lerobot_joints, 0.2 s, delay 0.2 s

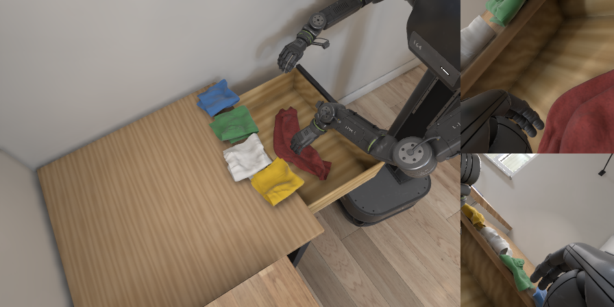R joints -38 44 18 119 113 -21 -75, 411 -315 887, 59 26 -76, 65 40 64, 34, tips 12 16 105, 18 62 105, 3 62 105, -10 63 102, -23 64 92. L joints 56 8 -98 83 24 -70 86, 472 -66 745, -8 1 -100, -99 10 8, 32, tips 13 -17 105, 18 -62 105, 3 -61 106, -11 -62 102, -23 -64 91. Torso joints 734. Base. Camera 873 429 1802, -11 -48 -87, -92 38 -9
{"right_j1.pos": -37.9, "right_j2.pos": 43.8, "right_j3.pos": 18.2, "right_j4.pos": 118.7, "right_j5.pos": 113.0, "right_j6.pos": -21.0, "right_j7.pos": -74.8, "right_grip.pos": 42, "right_thumb_x.pos": 12.3, "right_thumb_y.pos": 15.9, "right_thumb_z.pos": 104.7, "right_index_x.pos": 18.0, "right_index_y.pos": 62.5, "right_index_z.pos": 105.5, "right_middle_x.pos": 3.2, "right_middle_y.pos": 62.4, "right_middle_z.pos": 105.4, "right_ring_x.pos": -10.4, "right_ring_y.pos": 63.0, "right_ring_z.pos": 102.4, "right_little_x.pos": -23.4, "right_little_y.pos": 64.4, "right_little_z.pos": 91.8, "left_j1.pos": 56.4, "left_j2.pos": 8.3, "left_j3.pos": -98.0, "left_j4.pos": 82.9, "left_j5.pos": 23.7, "left_j6.pos": -69.6, "left_j7.pos": 86.2, "left_grip.pos": 40, "left_thumb_x.pos": 12.9, "left_thumb_y.pos": -16.9, "left_thumb_z.pos": 105.0, "left_index_x.pos": 17.7, "left_index_y.pos": -61.9, "left_index_z.pos": 105.4, "left_middle_x.pos": 3.4, "left_middle_y.pos": -61.5, "left_middle_z.pos": 105.5, "left_ring_x.pos": -10.7, "left_ring_y.pos": -62.1, "left_ring_z.pos": 102.4, "left_little_x.pos": -23.1, "left_little_y.pos": -63.7, "left_little_z.pos": 91.5, "t1.pos": 734.3, "forward.pos": 0.0, "left.pos": 0.0, "turn_left.pos": 0.0}

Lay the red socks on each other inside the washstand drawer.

{"right_j1.pos": -37.9, "right_j2.pos": 43.8, "right_j3.pos": 18.1, "right_j4.pos": 118.8, "right_j5.pos": 112.9, "right_j6.pos": -20.8, "right_j7.pos": -74.7, "right_grip.pos": 42, "right_thumb_x.pos": 12.4, "right_thumb_y.pos": 16.0, "right_thumb_z.pos": 104.7, "right_index_x.pos": 17.9, "right_index_y.pos": 62.0, "right_index_z.pos": 105.4, "right_middle_x.pos": 3.2, "right_middle_y.pos": 61.9, "right_middle_z.pos": 105.4, "right_ring_x.pos": -10.4, "right_ring_y.pos": 62.5, "right_ring_z.pos": 102.4, "right_little_x.pos": -23.3, "right_little_y.pos": 63.7, "right_little_z.pos": 91.8, "left_j1.pos": 54.0, "left_j2.pos": 2.0, "left_j3.pos": -98.7, "left_j4.pos": 76.7, "left_j5.pos": 17.2, "left_j6.pos": -70.7, "left_j7.pos": 91.2, "left_grip.pos": 40, "left_thumb_x.pos": 13.0, "left_thumb_y.pos": -17.0, "left_thumb_z.pos": 105.0, "left_index_x.pos": 17.6, "left_index_y.pos": -62.6, "left_index_z.pos": 105.3, "left_middle_x.pos": 3.4, "left_middle_y.pos": -61.0, "left_middle_z.pos": 105.4, "left_ring_x.pos": -10.6, "left_ring_y.pos": -62.5, "left_ring_z.pos": 102.4, "left_little_x.pos": -22.9, "left_little_y.pos": -63.5, "left_little_z.pos": 91.3, "t1.pos": 734.5, "forward.pos": 0.0, "left.pos": 0.0, "turn_left.pos": 0.0}
